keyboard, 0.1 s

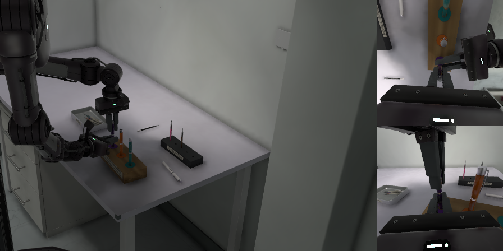R -224 923 1538, 56 21 80, 82 0 -57, 9. L -224 875 1538, 0 100 0, -84 0 -54, 11. Base. Camera 998, 3 48 87, 100 -6 0

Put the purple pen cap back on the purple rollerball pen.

R> d1 x9 L> d1 r4 s1 x10
